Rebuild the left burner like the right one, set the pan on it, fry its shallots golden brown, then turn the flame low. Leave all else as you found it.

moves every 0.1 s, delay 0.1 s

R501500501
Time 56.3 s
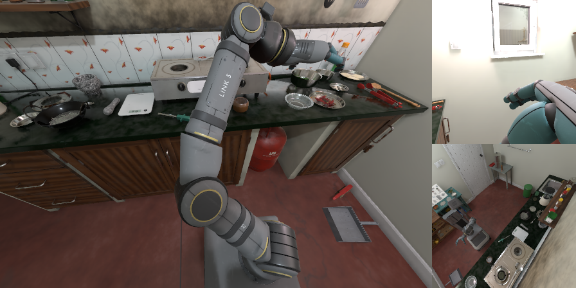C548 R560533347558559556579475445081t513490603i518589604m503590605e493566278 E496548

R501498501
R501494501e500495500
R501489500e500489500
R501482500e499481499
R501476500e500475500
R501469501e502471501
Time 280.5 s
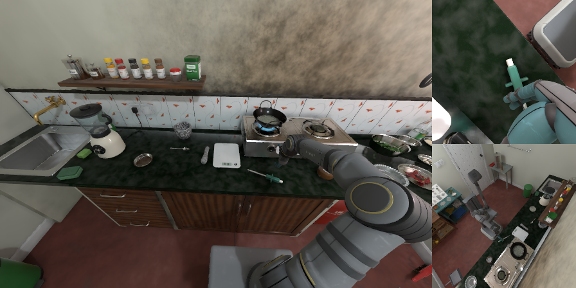C541 R584633381505547588497588453081t513489603i518589604m503589605e577561279 E503541

hold
hold
hold
hold
hold
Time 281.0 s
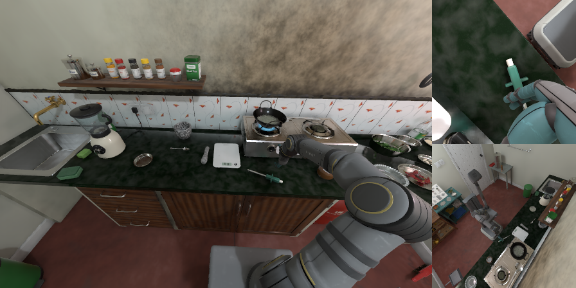C541 R584633381505547588497588453081t513489603i518589604m503589605e577561279 E503541

hold
hold
hold
hold
hold
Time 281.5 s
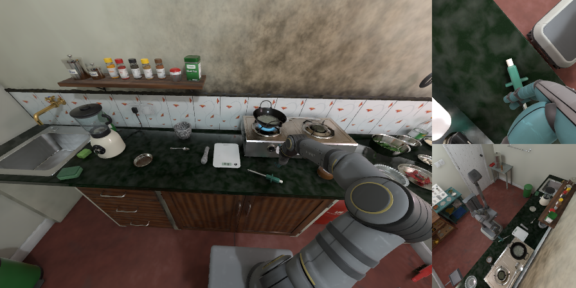C541 R584633381505547588497588453081t513489603i518589604m503589605e577561279 E503541

hold
hold
hold
hold
hold
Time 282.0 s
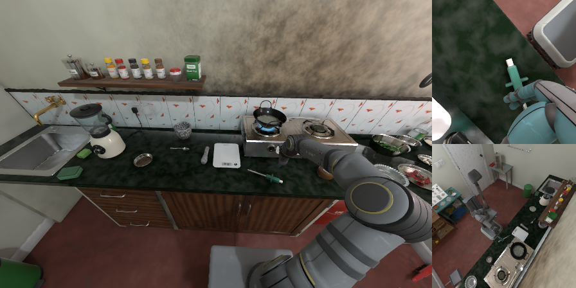C541 R584633381505547588497588453081t513489603i518589604m503589605e577561279 E503541

hold
hold
hold
hold
hold
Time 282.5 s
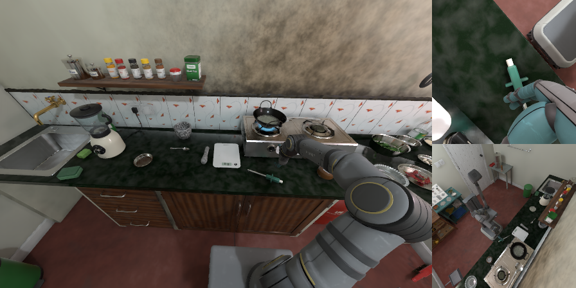C541 R584633381505547588497588453081t513489603i518589604m503589605e577561279 E503541

hold
hold
hold
hold
hold
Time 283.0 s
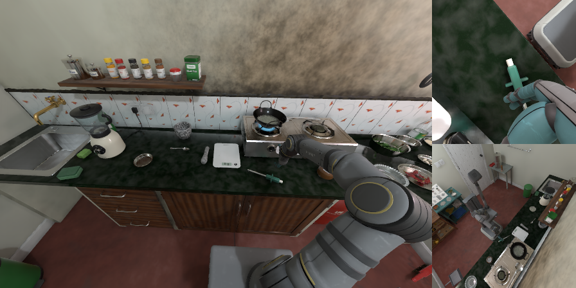C541 R584633381505547588497588453081t513489603i518589604m503589605e577561279 E503541

hold
hold
hold
hold
hold
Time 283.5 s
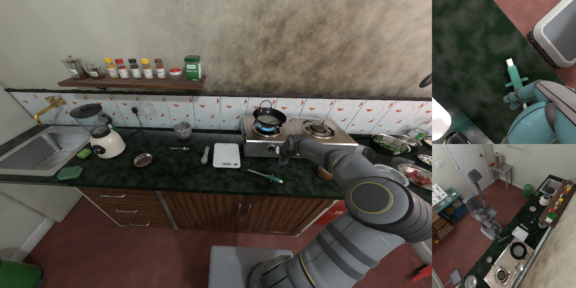C541 R584633381505547588497588453081t513489603i518589604m503589605e577561279 E503541

hold
hold
hold
hold
hold
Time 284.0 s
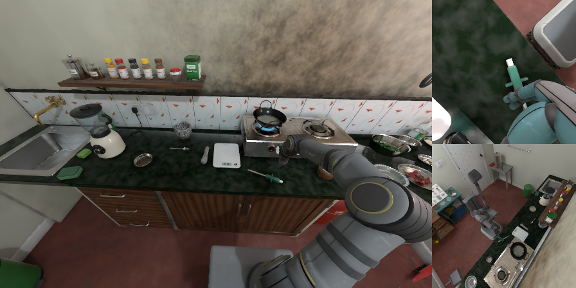C541 R584633381505547588497588453081t513489603i518589604m503589605e577561279 E503541

hold
hold
hold
hold
hold
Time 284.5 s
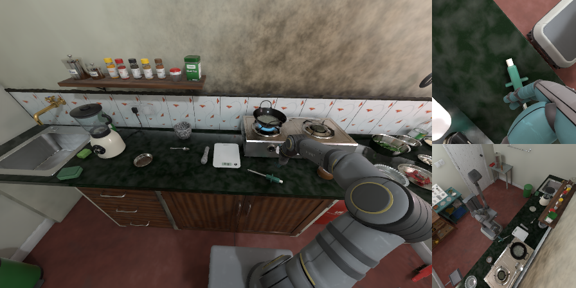C541 R584633381505547588497588453081t513489603i518589604m503589605e577561279 E503541

hold
hold
hold
hold
hold
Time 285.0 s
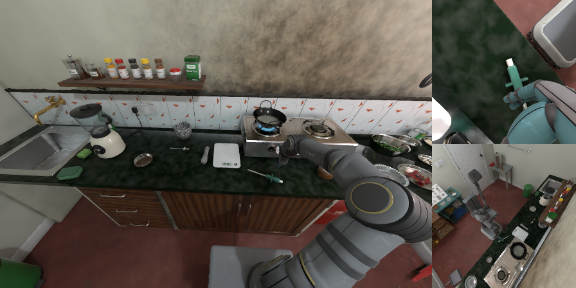C541 R584633381505547588497588453081t513489603i518589604m503589605e577561279 E503541

hold
hold
hold
hold
hold
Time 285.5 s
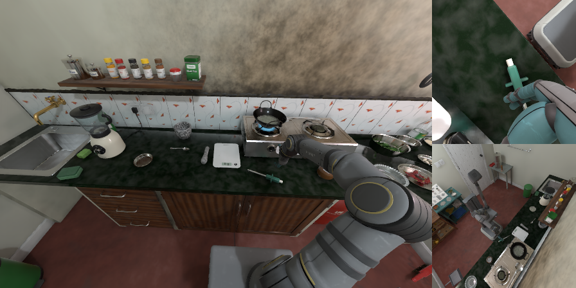C541 R584633381505547588497588453081t513489603i518589604m503589605e577561279 E503541

hold
hold
hold
hold
hold
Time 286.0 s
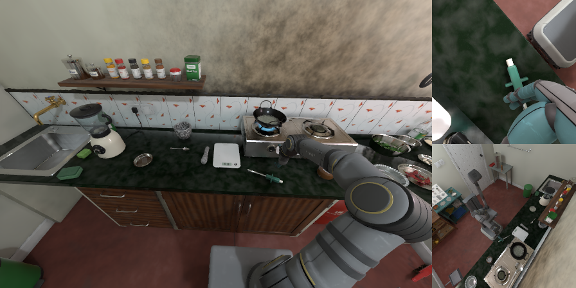C541 R584633381505547588497588453081t513489603i518589604m503589605e577561279 E503541

hold
hold
hold
hold
hold
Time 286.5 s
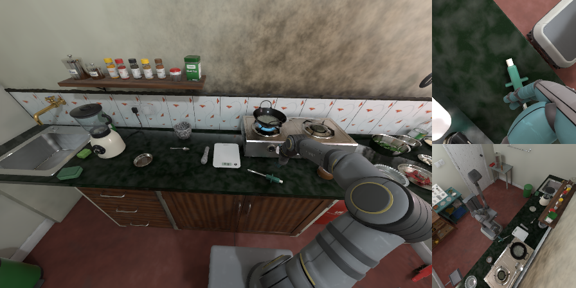C541 R584633381505547588497588453081t513489603i518589604m503589605e577561279 E503541

hold
hold
hold
hold
hold
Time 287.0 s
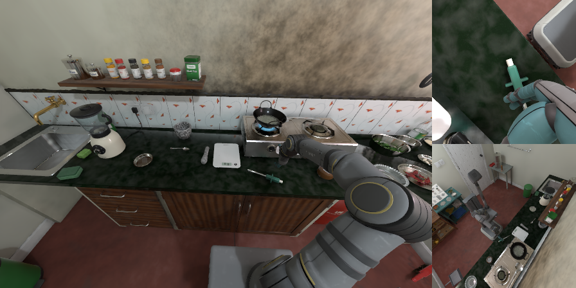C541 R584633381505547588497588453081t513489603i518589604m503589605e577561279 E503541

hold
hold
hold
hold
hold
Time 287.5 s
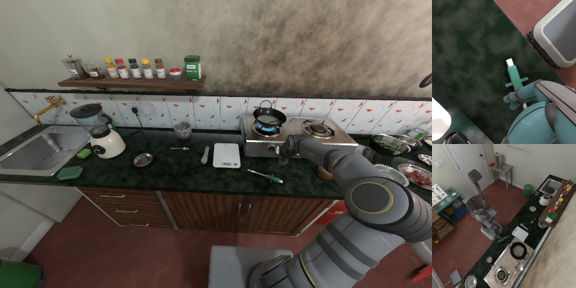C541 R584633381505547588497588453081t513489603i518589604m503589605e577561279 E503541

hold
hold
hold
hold
hold
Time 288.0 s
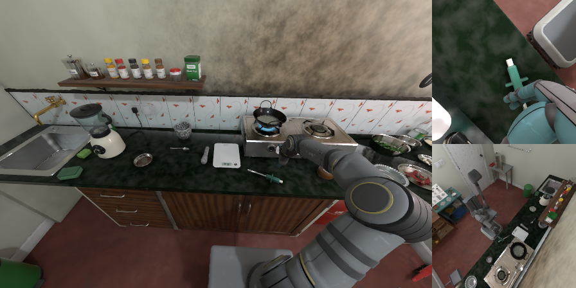C541 R584633381505547588497588453081t513489603i518589604m503589605e577561279 E503541

hold
hold
hold
hold
hold
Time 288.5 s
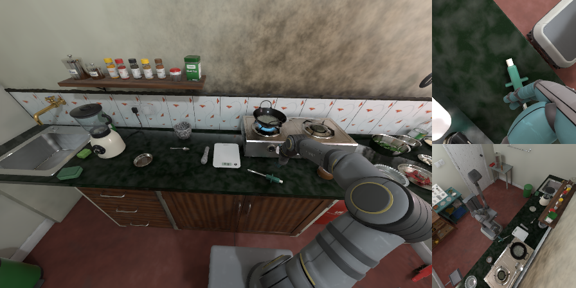C541 R584633381505547588497588453081t513489603i518589604m503589605e577561279 E503541

hold
hold
hold
hold
hold
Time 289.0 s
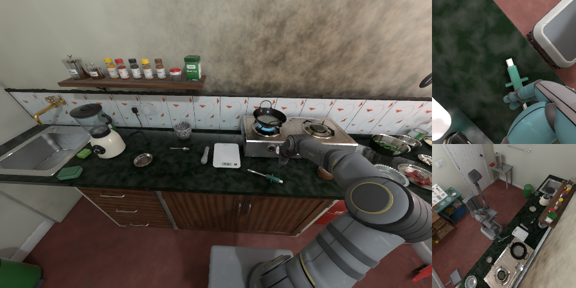C541 R584633381505547588497588453081t513489603i518589604m503589605e577561279 E503541

hold
hold
hold
hold
hold
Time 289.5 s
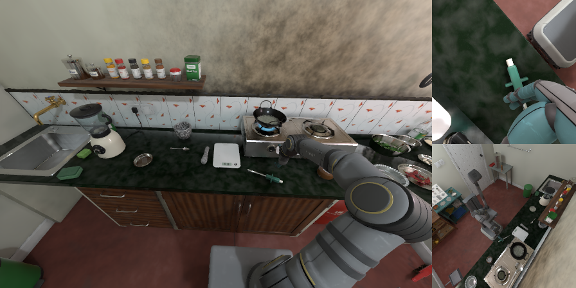C541 R584633381505547588497588453081t513489603i518589604m503589605e577561279 E503541

hold
hold
hold
hold
hold
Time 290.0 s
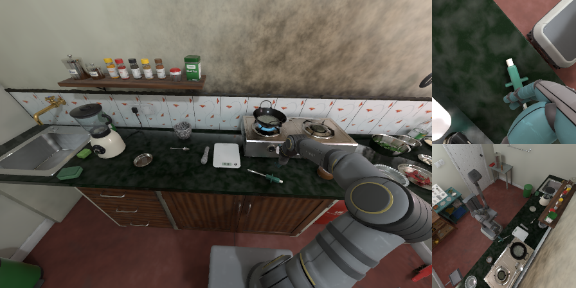C541 R584633381505547588497588453081t513489603i518589604m503589605e577561279 E503541

hold
hold
hold
hold
hold
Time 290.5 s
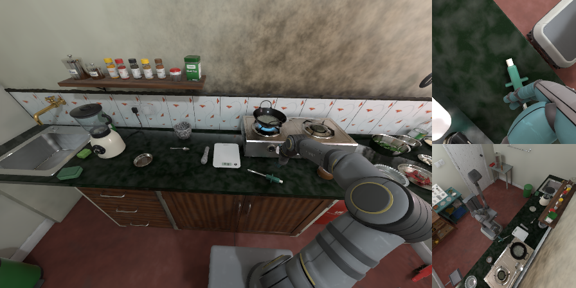C541 R584633381505547588497588453081t513489603i518589604m503589605e577561279 E503541

hold
hold
hold
hold
hold
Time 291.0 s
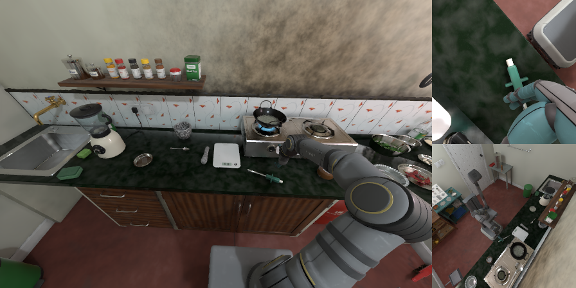C541 R584633381505547588497588453081t513489603i518589604m503589605e577561279 E503541

hold
hold
hold
hold
hold
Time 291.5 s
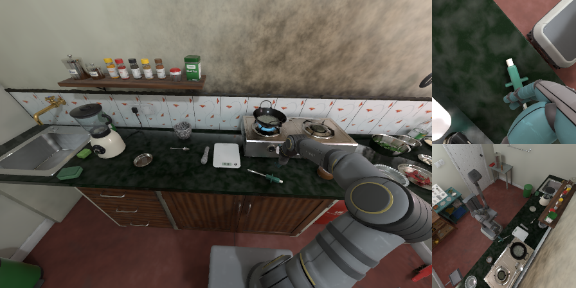C541 R584633381505547588497588453081t513489603i518589604m503589605e577561279 E503541

hold
hold
hold
hold
hold
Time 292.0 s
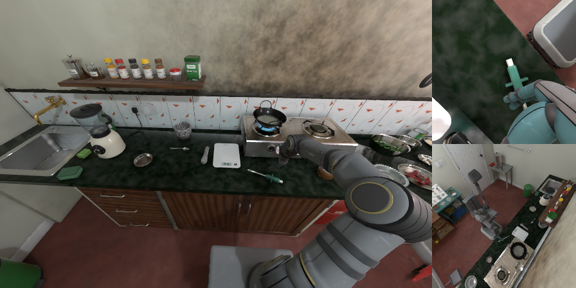C541 R584633381505547588497588453081t513489603i518589604m503589605e577561279 E503541

hold
hold
hold
hold
hold
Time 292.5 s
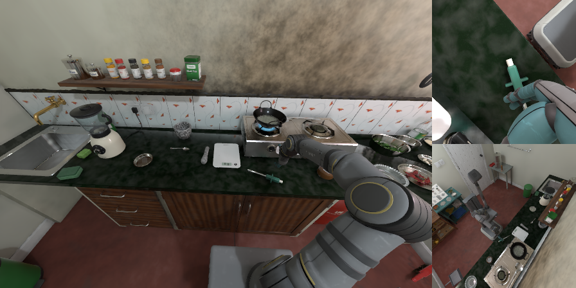C541 R584633381505547588497588453081t513489603i518589604m503589605e577561279 E503541

hold
hold
hold
hold
hold
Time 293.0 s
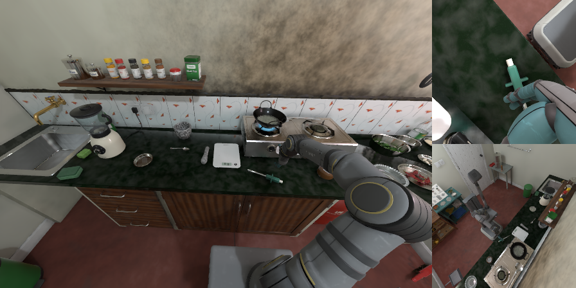C541 R584633381505547588497588453081t513489603i518589604m503589605e577561279 E503541

hold
hold
hold
hold
hold
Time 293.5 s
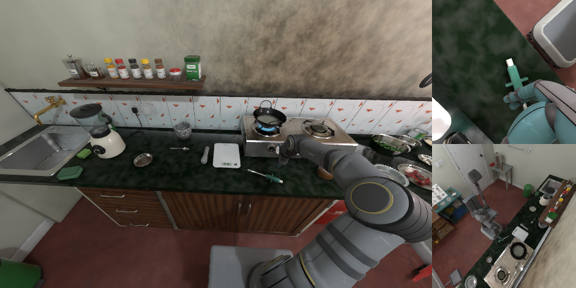C541 R584633381505547588497588453081t513489603i518589604m503589605e577561279 E503541

hold
hold
hold
hold
hold
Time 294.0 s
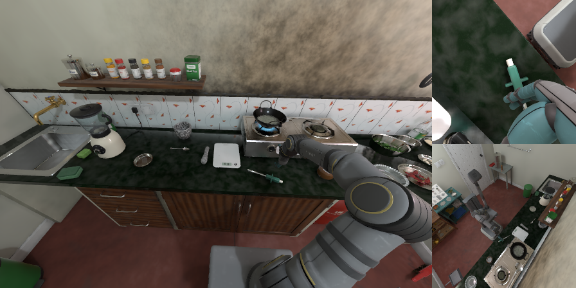C541 R584633381505547588497588453081t513489603i518589604m503589605e577561279 E503541

hold
hold
hold
hold
hold
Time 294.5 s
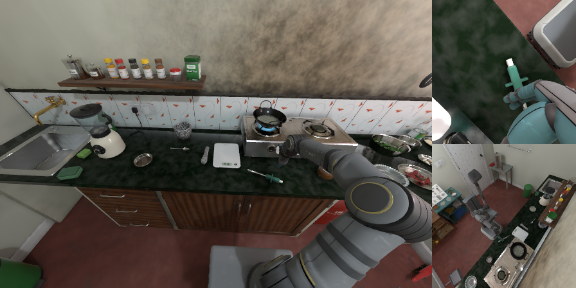C541 R584633381505547588497588453081t513489603i518589604m503589605e577561279 E503541

hold
hold
hold
hold
hold
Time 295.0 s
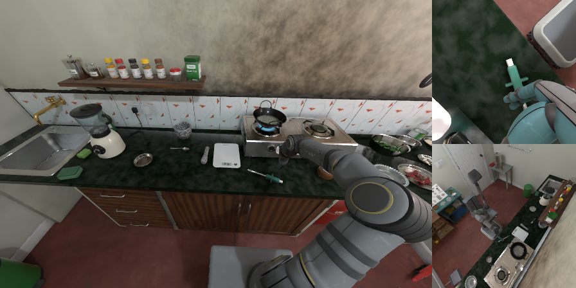C541 R584633381505547588497588453081t513489603i518589604m503589605e577561279 E503541

hold
hold
hold
hold
hold
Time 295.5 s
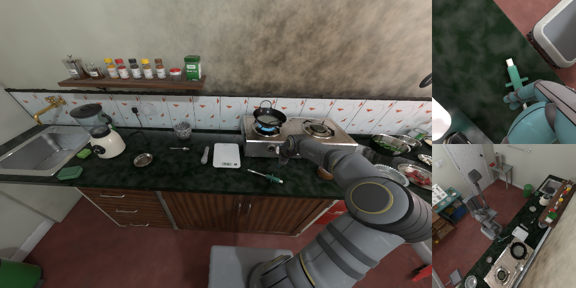C541 R584633381505547588497588453081t513489603i518589604m503589605e577561279 E503541

hold
hold
hold
hold
hold
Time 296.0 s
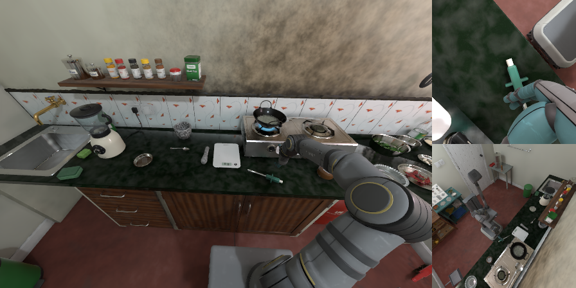C541 R584633381505547588497588453081t513489603i518589604m503589605e577561279 E503541

hold
hold
hold
hold
hold
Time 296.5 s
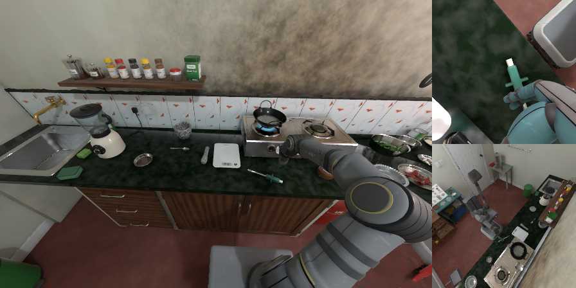C541 R584633381505547588497588453081t513489603i518589604m503589605e577561279 E503541

hold
hold
hold
hold
hold
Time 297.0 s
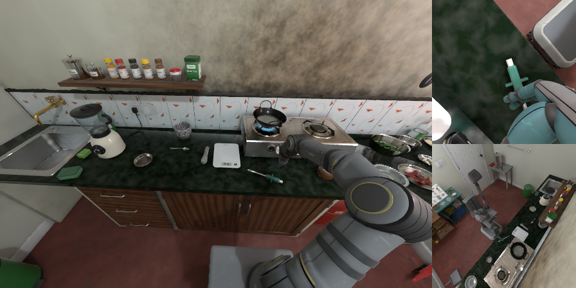C541 R584633381505547588497588453081t513489603i518589604m503589605e577561279 E503541

hold
hold
hold
hold
hold
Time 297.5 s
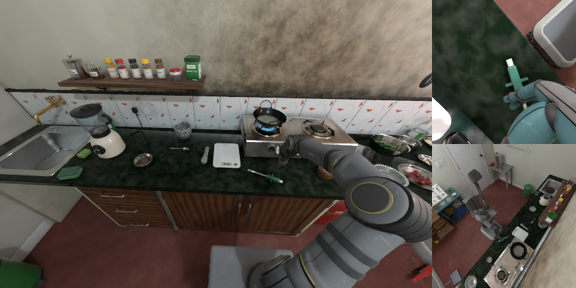C541 R584633381505547588497588453081t513489603i518589604m503589605e577561279 E503541

hold
hold
hold
hold
hold
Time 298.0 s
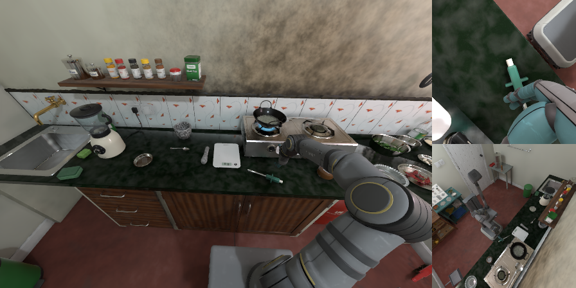C541 R584633381505547588497588453081t513489603i518589604m503589605e577561279 E503541

hold
hold
hold
hold
hold
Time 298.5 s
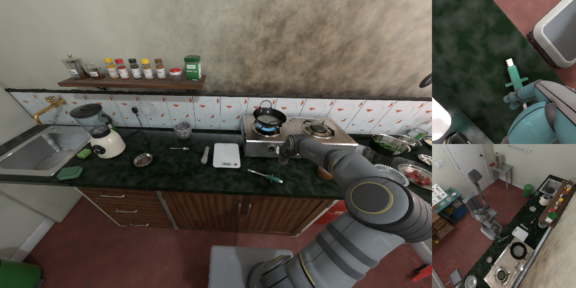C541 R584633381505547588497588453081t513489603i518589604m503589605e577561279 E503541

hold
hold
hold
hold
hold
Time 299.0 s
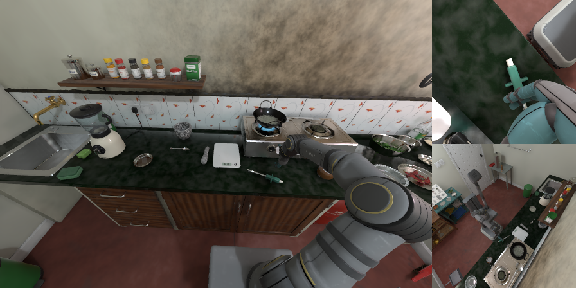C541 R584633381505547588497588453081t513489603i518589604m503589605e577561279 E503541

hold
hold
hold
hold
hold
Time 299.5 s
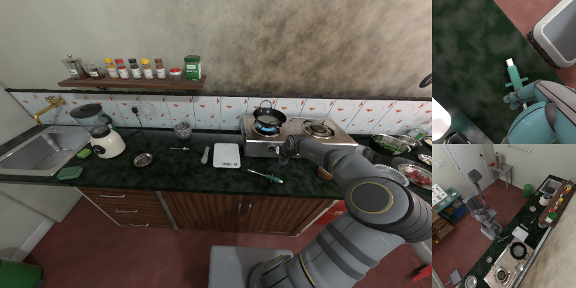C541 R584633381505547588497588453081t513489603i518589604m503589605e577561279 E503541

hold
hold
hold
hold
hold
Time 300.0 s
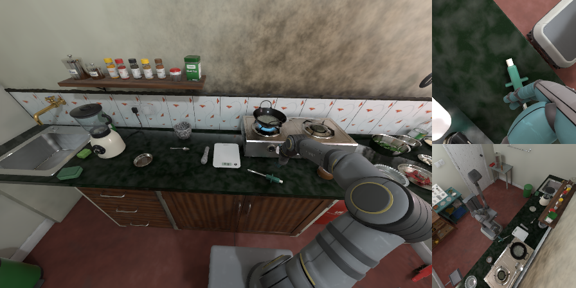C541 R584633381505547588497588453081t513489603i518589604m503589605e577561279 E503541

hold
hold
hold
hold
hold
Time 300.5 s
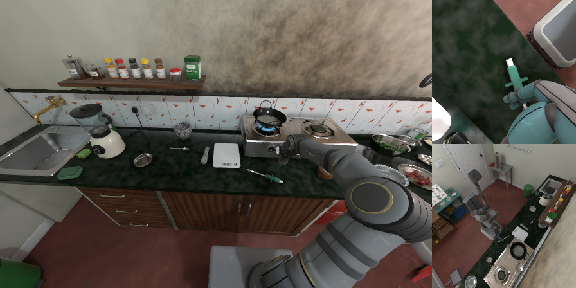C541 R584633381505547588497588453081t513489603i518589604m503589605e577561279 E503541

hold
hold
hold
hold
hold
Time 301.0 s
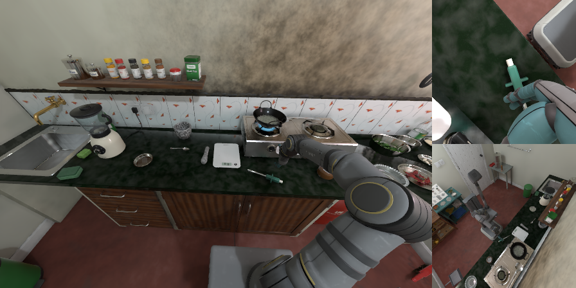C541 R584633381505547588497588453081t513489603i518589604m503589605e577561279 E503541

hold
hold
hold
hold
hold
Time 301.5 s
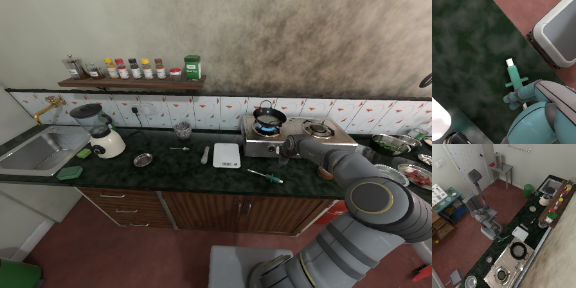C541 R584633381505547588497588453081t513489603i518589604m503589605e577561279 E503541

hold
hold
hold
hold
hold
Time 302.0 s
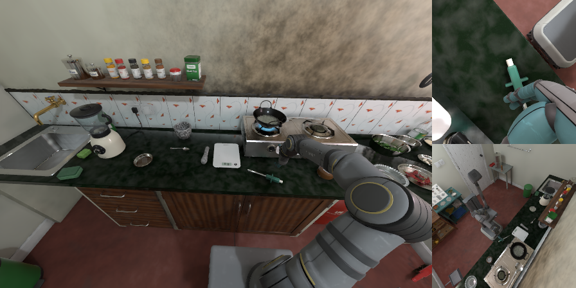C541 R584633381505547588497588453081t513489603i518589604m503589605e577561279 E503541

hold
hold
hold
hold
hold
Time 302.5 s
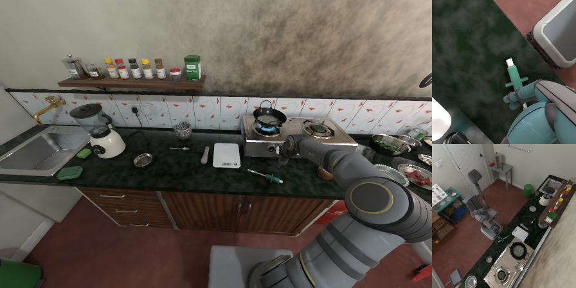C541 R584633381505547588497588453081t513489603i518589604m503589605e577561279 E503541

hold
hold
hold
hold
hold
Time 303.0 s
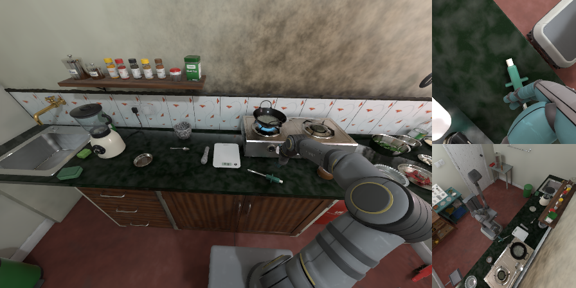C541 R584633381505547588497588453081t513489603i518589604m503589605e577561279 E503541

hold
hold
hold
hold
hold
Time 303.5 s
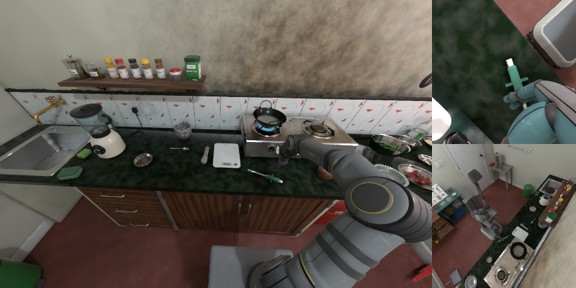C541 R584633381505547588497588453081t513489603i518589604m503589605e577561279 E503541

hold
hold
hold
hold
hold
